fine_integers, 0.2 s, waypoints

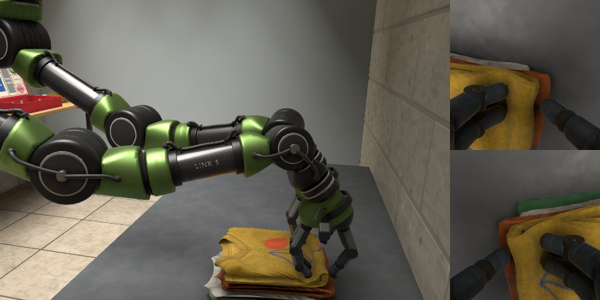R 808 -55 887, 0 4 -100, -100 6 0, 27, tips 0 -22 146, 12 22 146, -12 22 146. L 808 65 888, 0 -3 -100, 100 8 0, 29, tips 0 22 146, 12 -23 147, -12 -24 146. Base. Camera 705 -676 1268, -11 96 -26, 99 12 1
80848,-5516,88735,-21331,22702,427,2708,0,-2216,14554,1152,2181,14616,-1152,2224,14626,80805,6531,88783,21156,22906,-381,2905,0,2244,14563,1151,-2341,14665,-1151,-2401,14625,0,0,0

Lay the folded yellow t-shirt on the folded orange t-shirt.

81352,-5560,88711,-21307,22674,387,4004,0,-2676,14555,1152,3188,14716,-1152,3135,14681,81377,6563,88753,21124,22868,-286,4087,0,2698,14563,1151,-3235,14664,-1151,-3201,14624,-2,4,0
